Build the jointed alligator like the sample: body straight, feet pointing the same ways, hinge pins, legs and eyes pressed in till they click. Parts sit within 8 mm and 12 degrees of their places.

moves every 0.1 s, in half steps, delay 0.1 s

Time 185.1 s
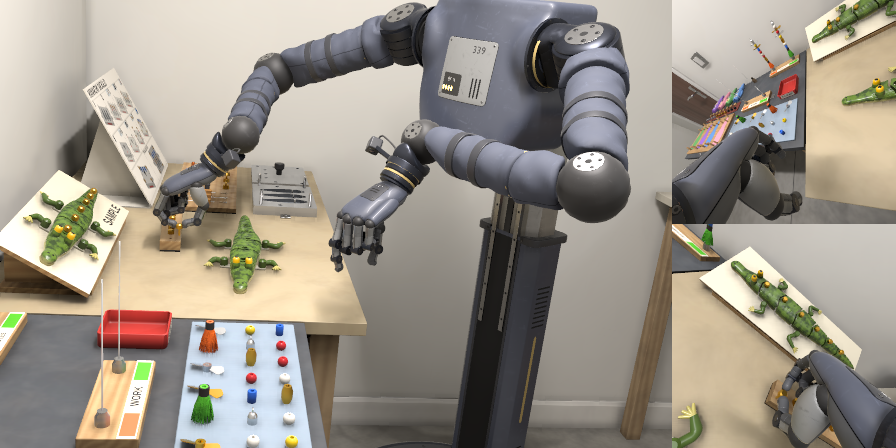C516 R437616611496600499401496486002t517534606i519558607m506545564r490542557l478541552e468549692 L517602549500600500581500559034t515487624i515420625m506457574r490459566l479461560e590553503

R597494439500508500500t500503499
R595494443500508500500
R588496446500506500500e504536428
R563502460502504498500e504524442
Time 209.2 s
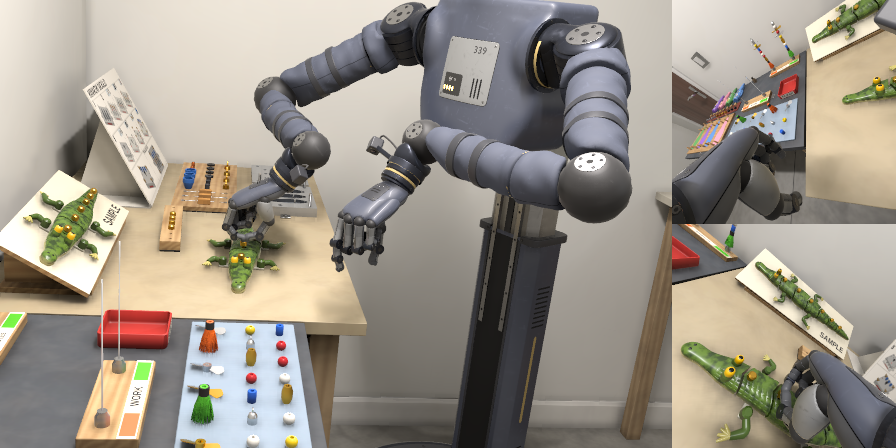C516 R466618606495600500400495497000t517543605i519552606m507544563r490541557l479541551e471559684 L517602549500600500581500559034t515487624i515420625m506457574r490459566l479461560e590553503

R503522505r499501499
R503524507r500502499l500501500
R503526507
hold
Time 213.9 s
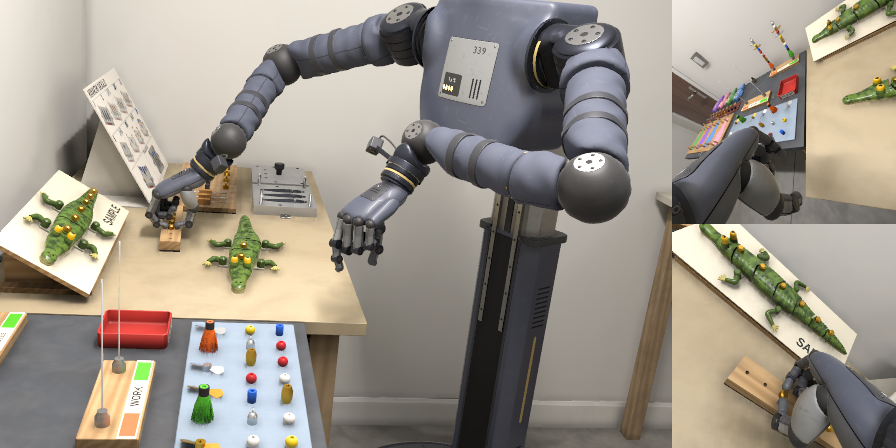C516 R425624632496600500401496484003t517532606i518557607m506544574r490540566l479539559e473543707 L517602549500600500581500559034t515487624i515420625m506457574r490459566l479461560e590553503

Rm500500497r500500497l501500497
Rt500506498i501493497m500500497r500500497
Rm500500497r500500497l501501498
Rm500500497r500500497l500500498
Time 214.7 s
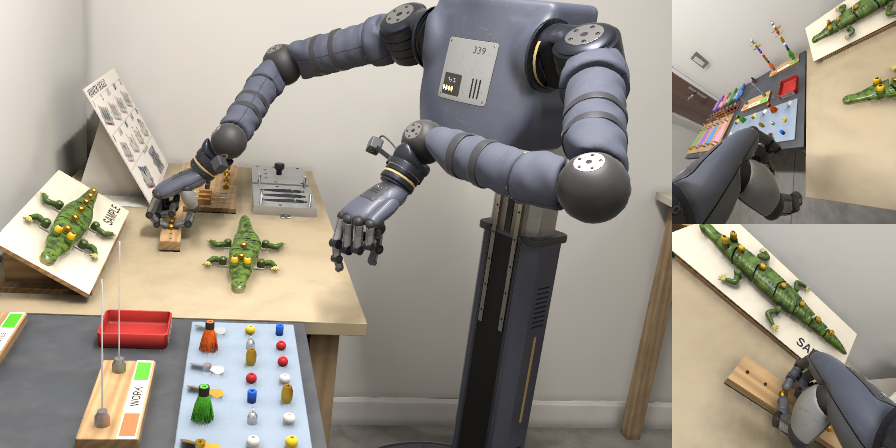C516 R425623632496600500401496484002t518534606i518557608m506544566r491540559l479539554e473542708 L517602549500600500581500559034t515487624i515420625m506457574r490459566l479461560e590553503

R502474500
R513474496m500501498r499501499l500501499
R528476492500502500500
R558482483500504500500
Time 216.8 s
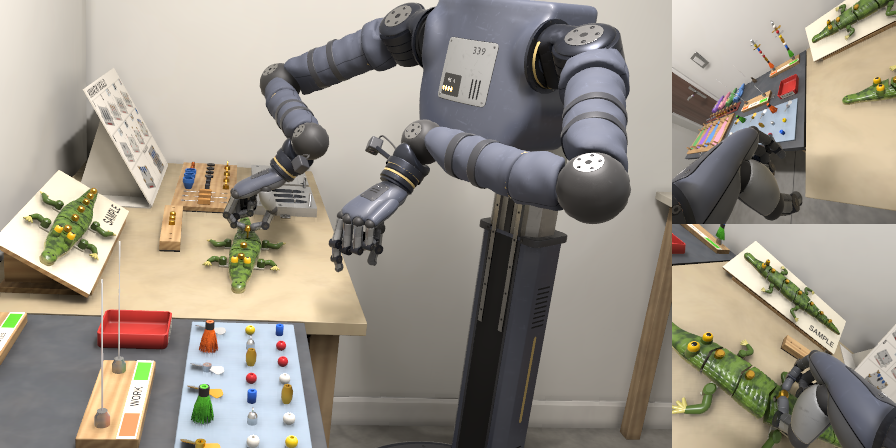C516 R465618621495600500400495494002t518534606i518557608m506545563r490543556l478542551e473554698 L517602549500600500581500559034t515487624i515420625m506457574r490459566l479461560e590553503

R500508500
hold
hold
R500502500
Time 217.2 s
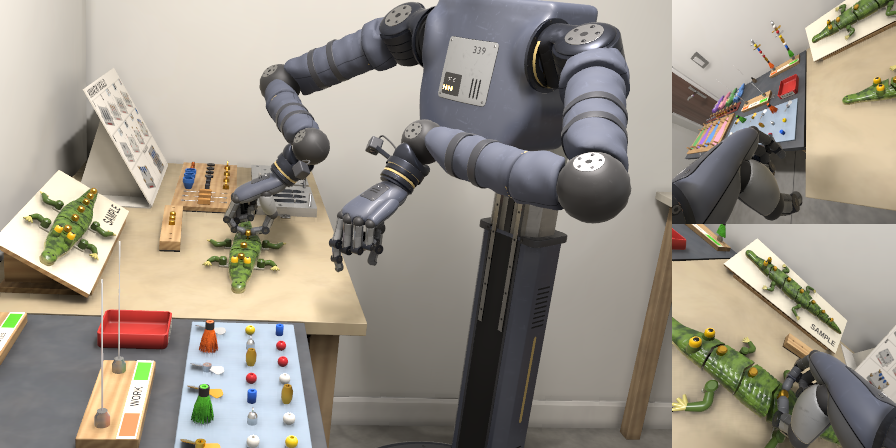C516 R465619621494600500400494493002t517534606i518557608m506545563r490543556l478542551e473553698 L517602549500600500581500559034t515487624i515420625m506457574r490459566l479461560e590553503

hold
Rt501508496i502491495
R500506500t501515492i503485490m500500501r500500501l501499501
R500508500t503520487i505479485
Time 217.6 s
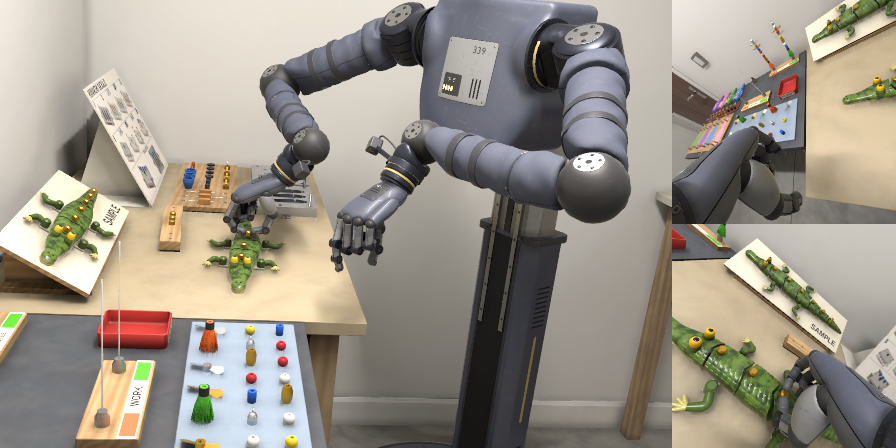C516 R465619620494600500400494494002t518534606i519557608m506545563r490543556l478542551e473553698 L517602549500600500581500559034t515487624i515420625m506457574r490459566l479461560e590553503

R502508502t502521487
R502510502i504478485m500500499r500500499l500500499
hold
Rl500501499
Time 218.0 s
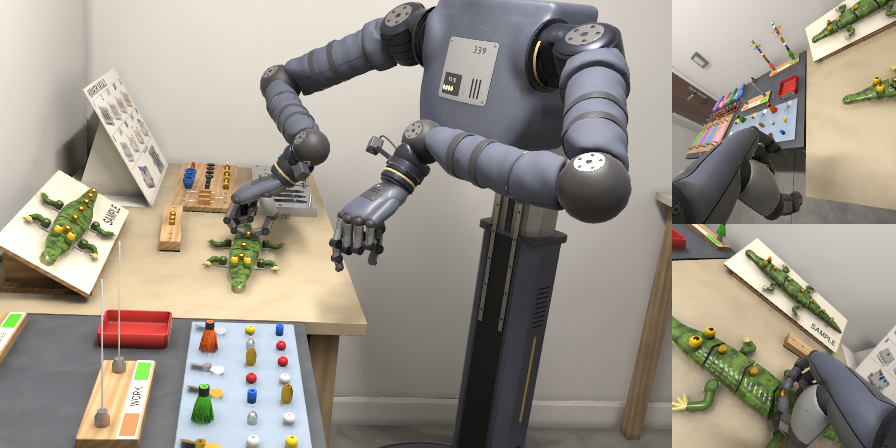C516 R465620621494600500400494494002t517534606i518558608m506545564r490543557l479541552e473553698 L517602549500600500581500559034t515487624i515420625m506457574r490459566l479461560e590553503

hold
hold
R502510502500500500500t504528479i507472476
R502512502t504530477i507471474
R502514502t505531477
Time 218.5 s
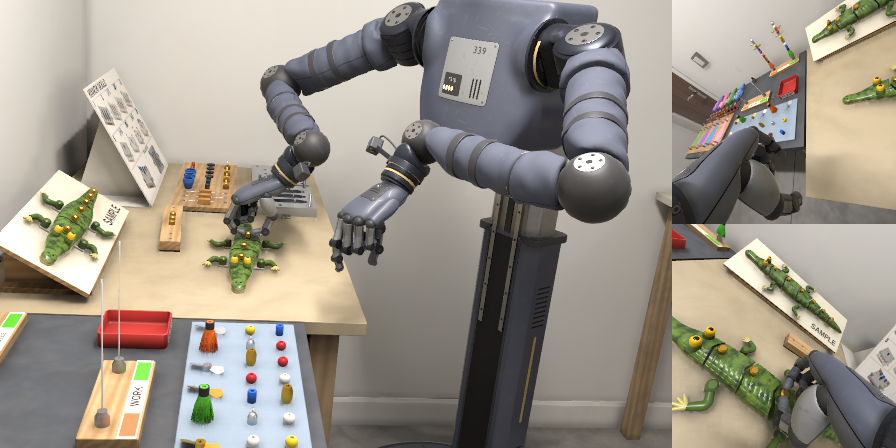C516 R466620621494600499400494494002t517535606i518558608m507545563r490542556l478542551e473554698 L517602549500600500581500559034t515487624i515420625m506457574r490459566l479461560e590553503

R502516502t505530477r499501500
hold
Rt505528478i508468473
hold
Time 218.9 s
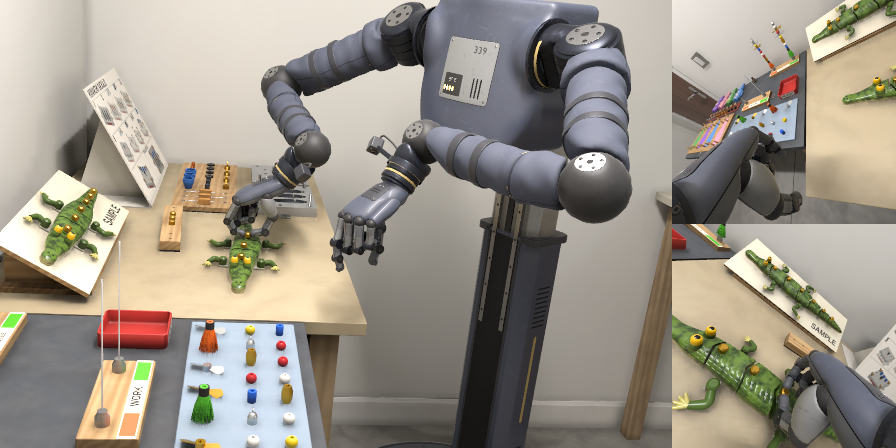C516 R466621621494600499400494494001t518536605i518560608m507545563r490543556l478542551e473554698 L517602549500600500581500559034t515487624i515420625m506457574r490459566l479461560e590553503

hold
hold
R500512502
hold
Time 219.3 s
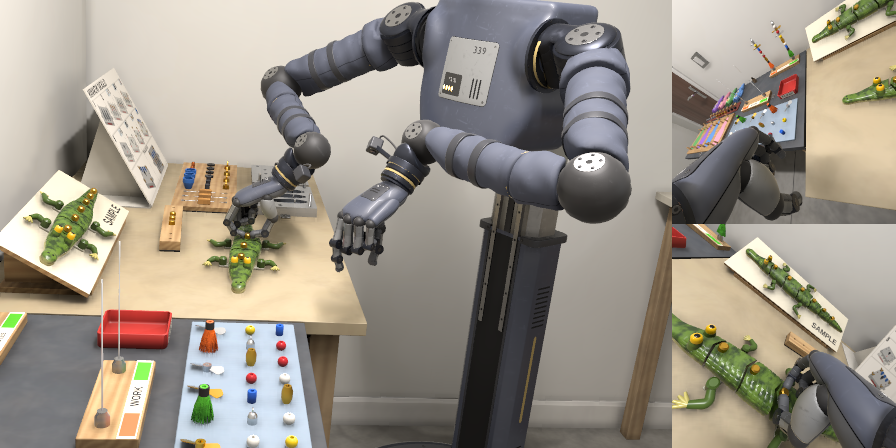C516 R466621621494600499400494494001t518536605i518559608m507545563r489543556l478542551e473554698 L517602549500600500581500559034t515487624i515420625m506457574r490459566l479461560e590553503

hold
R500510502
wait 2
R500506500
R500502500t502522485i506474481
R500500500t500508496i502490495
Rt500499500i500501500
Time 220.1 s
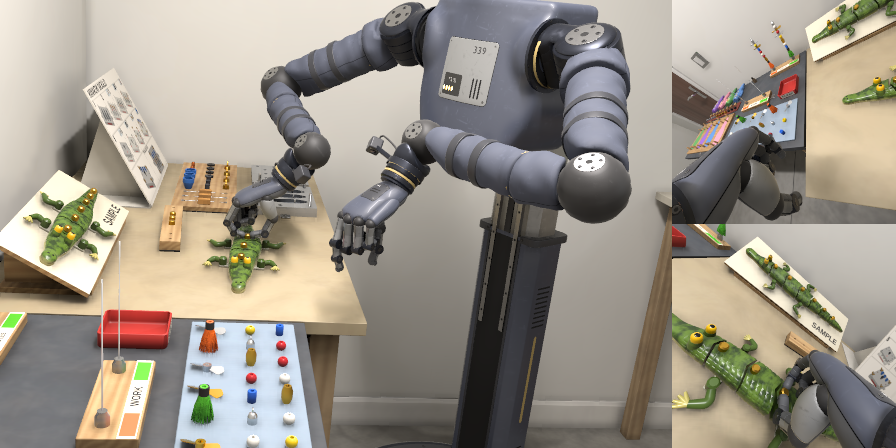C516 R466621621494600500400494494001t518536605i518559608m507545563r489543556l478542551e473554698 L517602549500600500581500559034t515487624i515420625m506457574r490459566l479461560e590553503

Rt500498500i500503500
Rt500497500i499504500
Rt500495500i499504500
Rt500495501i500504500m500499505r500498503l501498502
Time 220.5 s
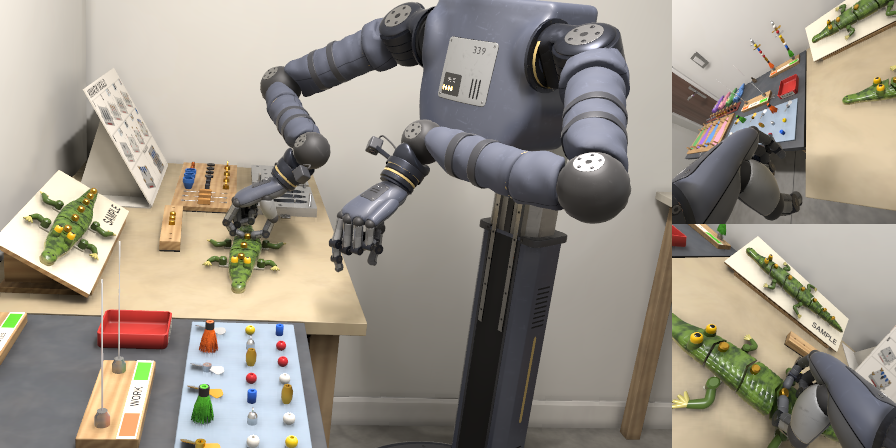C516 R466621621494600500400494494005t518534605i518562608m507545563r489543556l478542551e473554698 L517602549500600500581500559034t515487624i515420625m506457574r490459566l479461560e590553503

Ri500502500m500499506r500499503l501497504
R500498500t499498501m500500507r500498507l500499504
R500488500500500498500m500500506r500499504l500499503
R498478500t499498500i499501500m500500505
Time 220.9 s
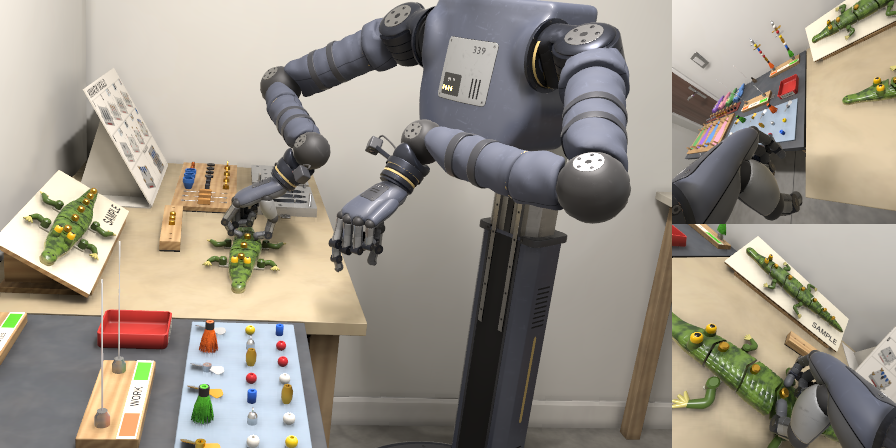C516 R466621621494600500400494494010t518529606i518565608m507544569r490541561l478540555e473554698 L517602549500600500581500559034t515487624i515420625m506457574r490459566l479461560e590553503

R493474503498500498500i500501500r500500502l500500502
R489480506t500499500m500500502l501500502
R471488515500498498500r500500502
R451496526500496500500r500500502l501500502
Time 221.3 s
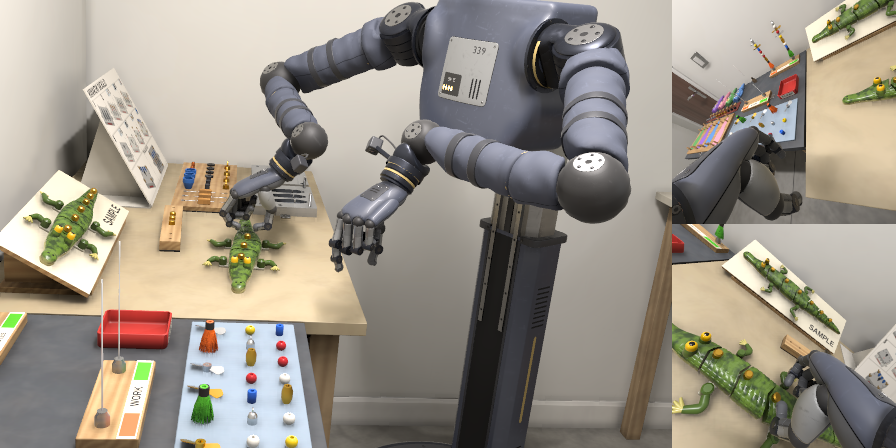C516 R464617622496600499400496493012t517528606i518566608m507544574r490541564l478540557e473550701 L517602549500600500581500559034t515487624i515420625m506457574r490459566l479461560e590553503

R427502536500494500500
R409504546500494500500r500500502l500500502e507452546
R400502552500494500500e507450542
R400500552500494500500
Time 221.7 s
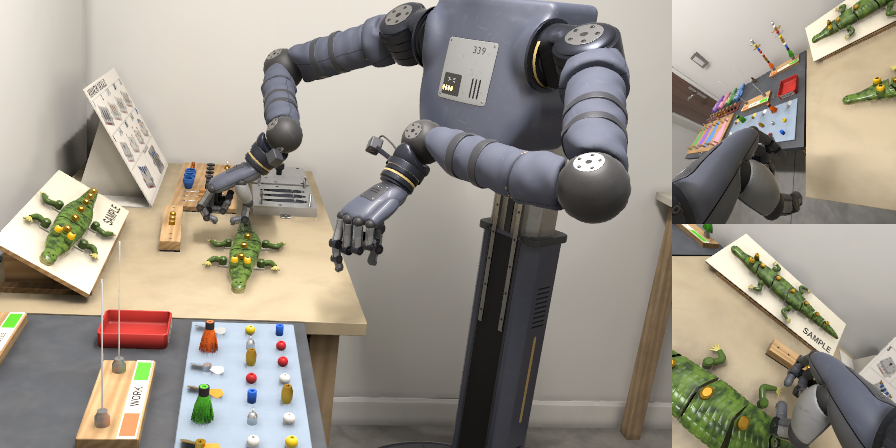C516 R447617630496600500401496489012t517528606i518566608m507544574r490541566l479539559e474541710 L517602549500600500581500559034t515487624i515420625m506457574r490459566l479461560e590553503

R409502548500494500500
R422502542500494500500
R444500529
R465498516500498502500
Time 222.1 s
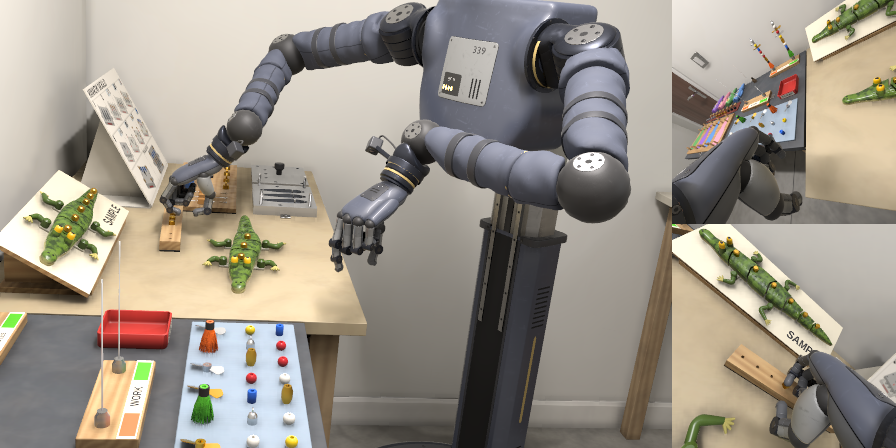C516 R429617640497600500401497485012t517528606i518566608m507544574r490541566l478539560e476536715 L517602549500600500581500559034t515487624i515420625m506457574r490459566l479461560e590553503

R485500506
R496500501
hold
hold
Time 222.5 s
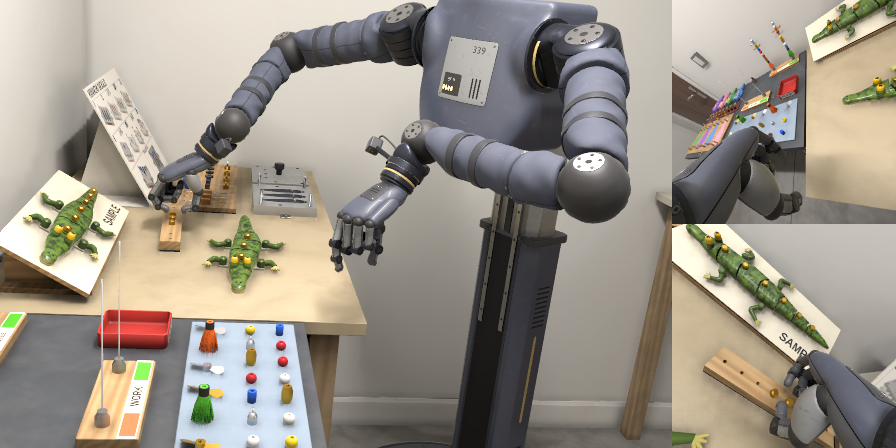C516 R425617641496600500401496484012t517528606i518566608m507544574r490541566l478539560e476536715 L517602549500600500581500559034t515487624i515420625m506457574r490459566l479461560e590553503

hold
hold
R502500500
hold
R502500500
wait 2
R493508495
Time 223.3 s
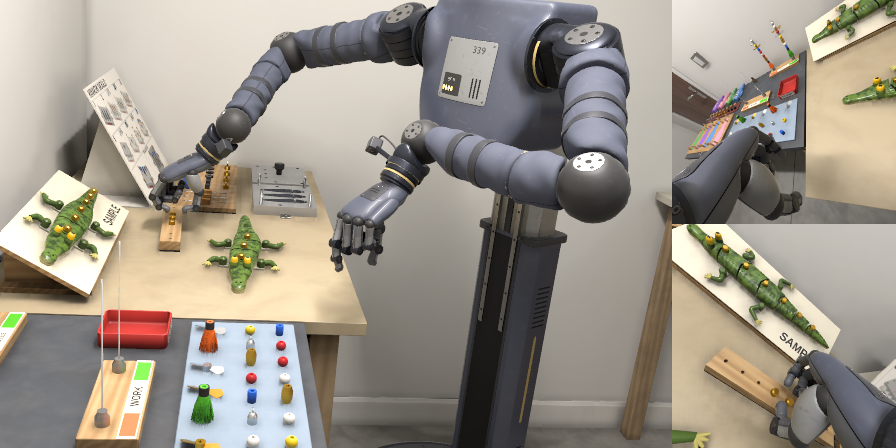C516 R426617641496600500401496484012t517528606i518566608m507544574r490541566l478539560e476536715 L517602549500600500581500559034t515487624i515420625m506457574r490459566l479461560e590553503

R487516492
R489524492
R494528497
R498524500
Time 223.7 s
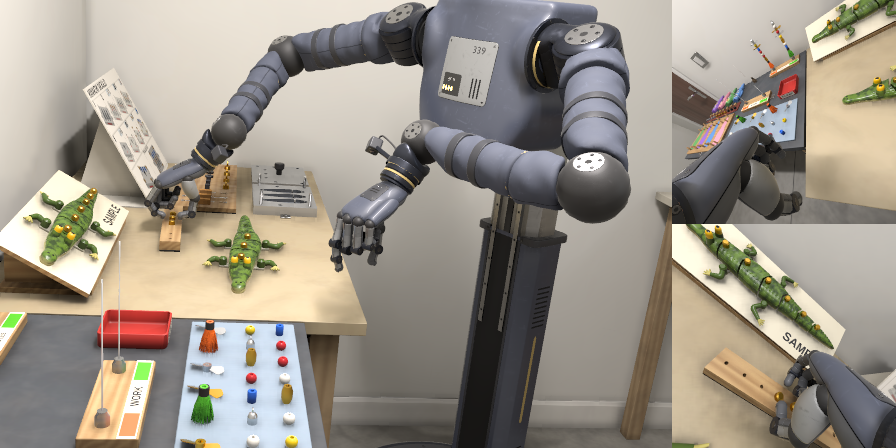C516 R424622640496600500401496484012t517528606i518566608m507544574r490541566l478539560e475539712 L517602549500600500581500559034t515487624i515420625m506457574r490459566l479461560e590553503

R500516502
hold
hold
R500504500t500504501i500496500
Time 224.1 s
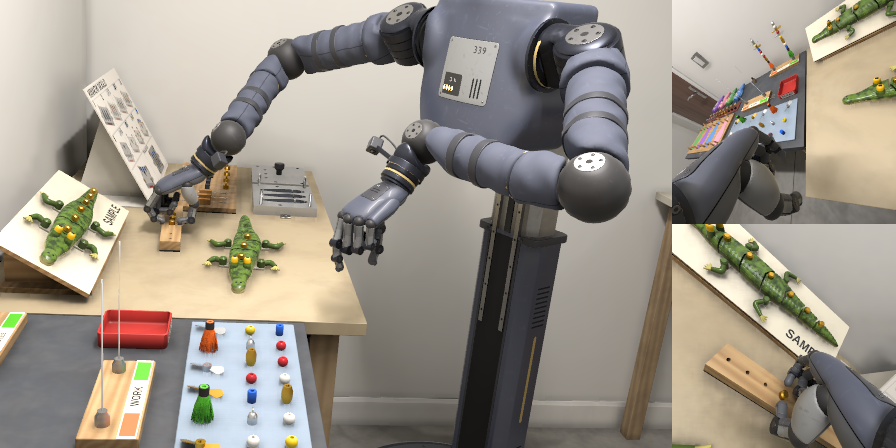C516 R424624640496600500401496484012t517528606i518566608m507544574r490541566l478539560e475540712 L517602549500600500581500559034t515487624i515420625m506457574r490459566l479461560e590553503

Rt500505500i500495500
Ri500495500
R500504502500500500500i501495500
Ri501495500
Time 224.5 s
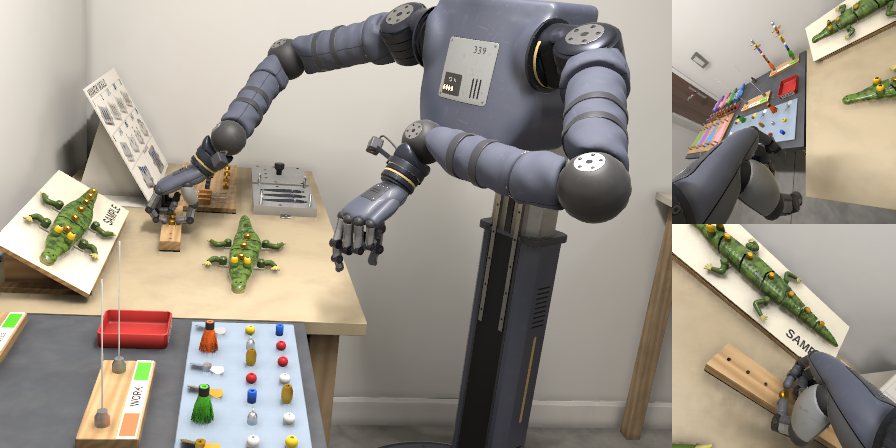C516 R424624640496600499401496484006t517532606i518562608m507544574r490541566l478539560e475540712 L517602549500600500581500559034t515487624i515420625m506457574r490459566l479461560e590553503

Rt500502500i500495500
Rt500502500i500495500
Rt500500499i500499499
Rt501502499i501497498m500500498r500500498l501500498
Rt501505497i501495496m500500497r500500497
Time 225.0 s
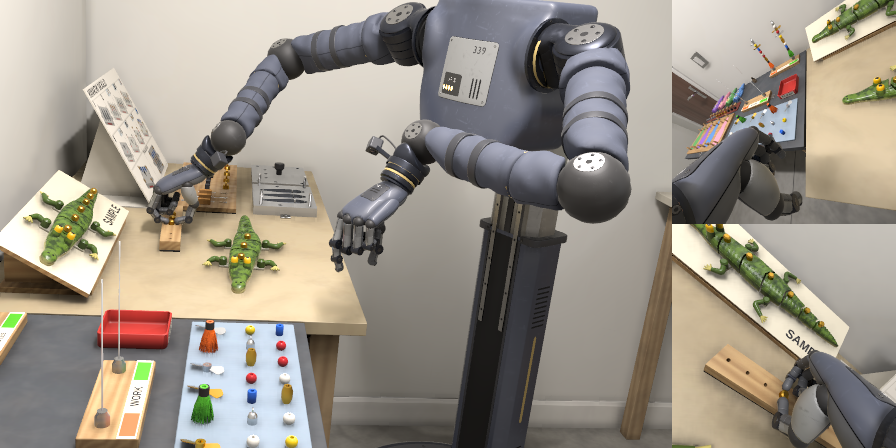C516 R424624640496600499401496484003t517533606i518558608m507544574r490541566l478539560e475540712 L517602549500600500581500559034t515487624i515420625m506457574r490459566l479461560e590553503

Ri501494497m500500497l501500497
Rt501506498i501493497m500500497r500500497
R500502500m500500497r500500497l501500498
Rm500500497l501500498
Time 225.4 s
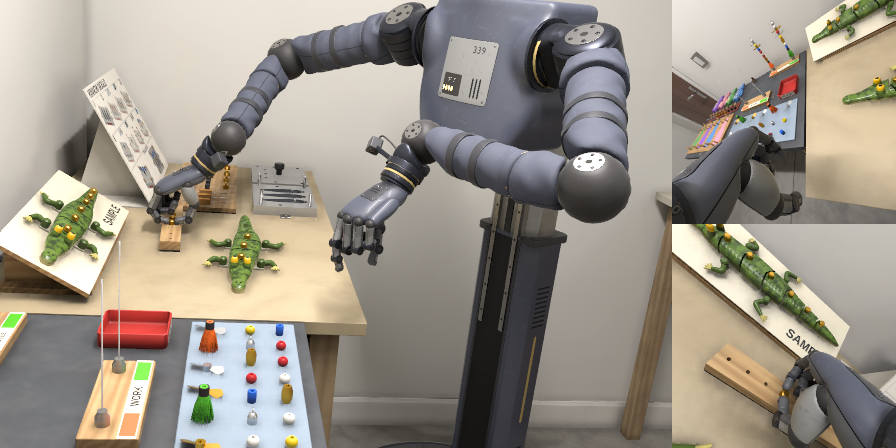C516 R424624640496600499401496484002t518534605i518558607m507544571r490541563l479539557e475540712 L517602549500600500581500559034t515487624i515420625m506457574r490459566l479461560e590553503

Rm500500497r500500497l500500498
R500502500
R500494500m500500497r500501497l500500498
R500484500
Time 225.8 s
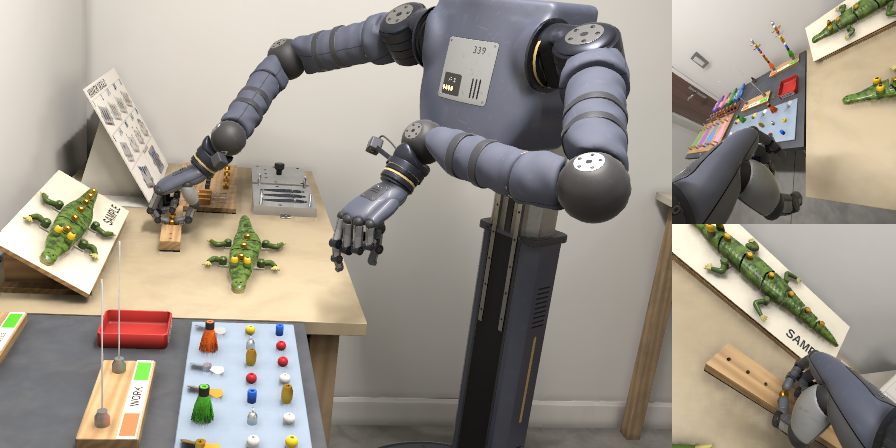C516 R424624640496600499401496484002t518534606i518558608m507544567r490540560l479539554e475539712 L517602549500600500581500559034t515487624i515420625m506457574r490459566l479461560e590553503

R500476498m500500497r500501497l500501498
R504474499
R512474498
R525476498t500506497m500501499r500501499l500501499
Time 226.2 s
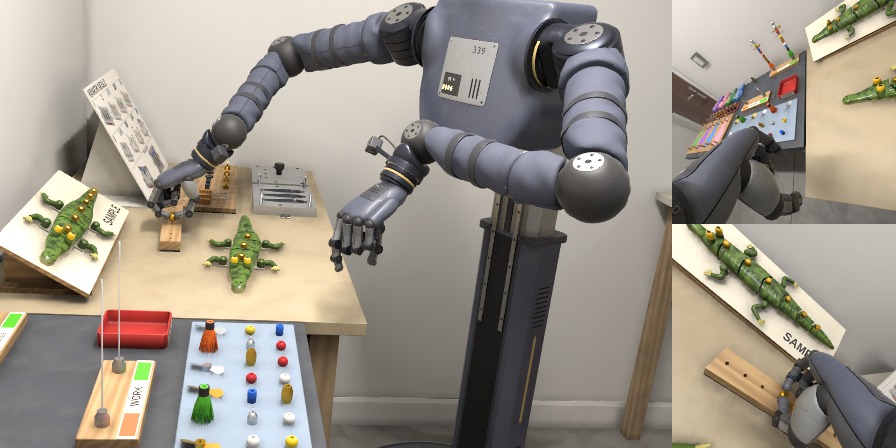C516 R424620640496600499401496484002t518534606i518558608m507544564r490541557l478540552e475538713 L517602549500600500581500559034t515487624i515420625m506457574r490459566l479461560e590553503

R554484495
R583492491
R601496488e503498505
R605496489
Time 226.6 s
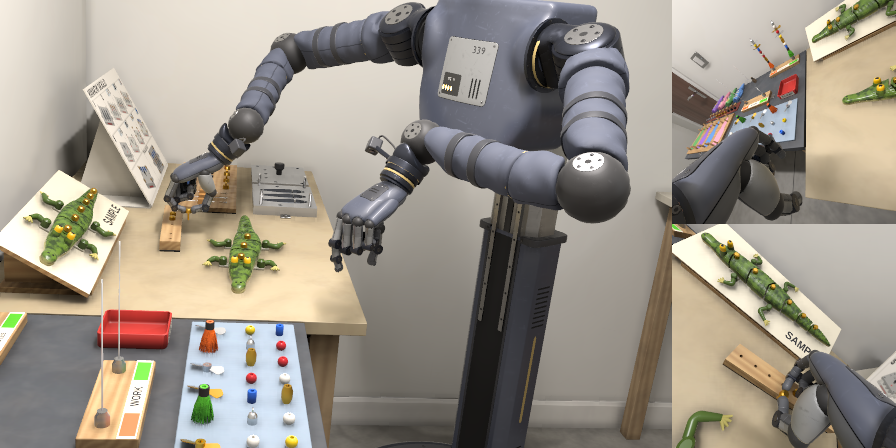C516 R438616638496600499401496484002t518534606i518558608m507545563r490542556l478541551e477536716 L517602549500600500581500559034t515487624i515420625m506457574r490459566l479461560e590553503

R601498490
R593500491
R568500493
R541498495
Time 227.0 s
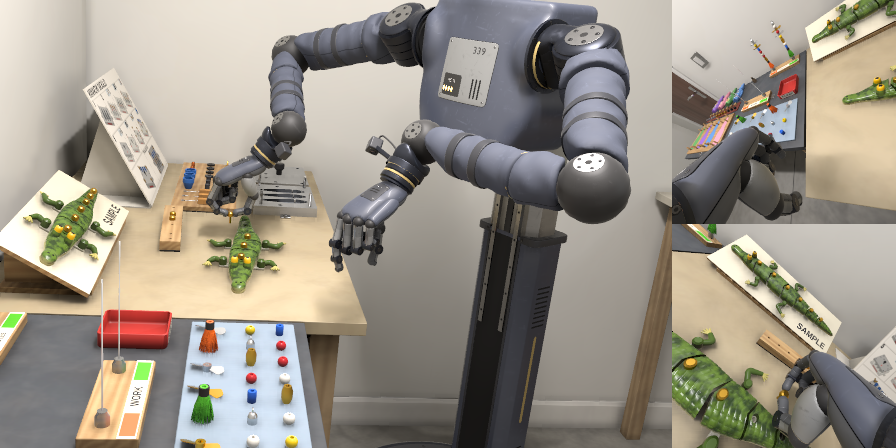C516 R459615636496600499401496484002t518534606i518558608m507545563r490542556l478541551e477539716 L517602549500600500581500559034t515487624i515420625m506457574r490459566l479461560e590553503

R519498495
R506500499
hold
hold
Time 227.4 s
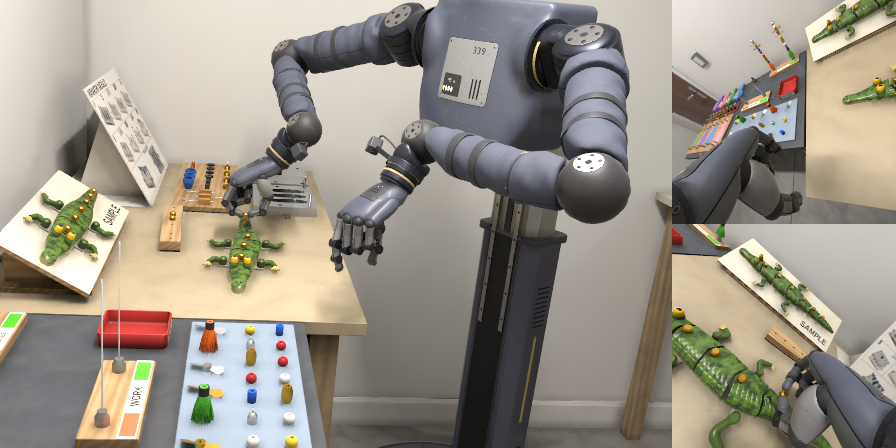C516 R462615636496600499401496484002t518534606i518558608m507545563r490542556l478541551e477540715 L517602549500600500581500559034t515487624i515420625m506457574r490459566l479461560e590553503

hold
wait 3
R503508494500500502500
R508516489
R508520491500500502500
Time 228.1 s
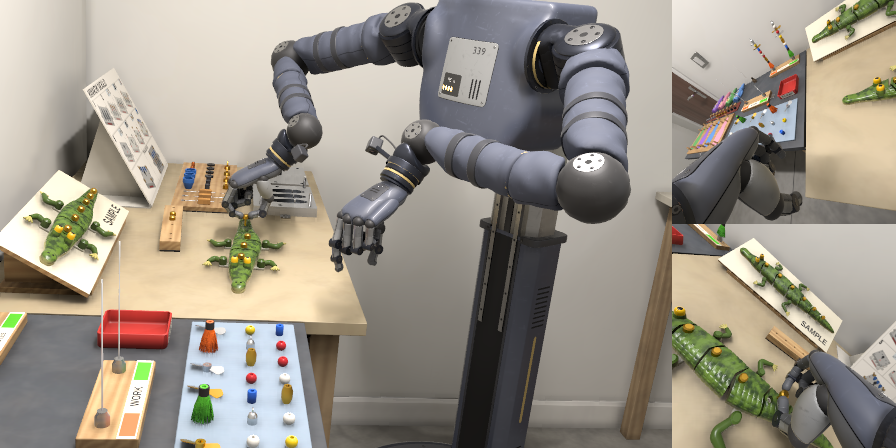C516 R463616635495600499401495484002t518534606i518558608m507545563r490542556l478541551e477541715 L517602549500600500581500559034t515487624i515420625m506457574r490459566l479461560e590553503

R503520496
R502514498
R502508500
R500504500
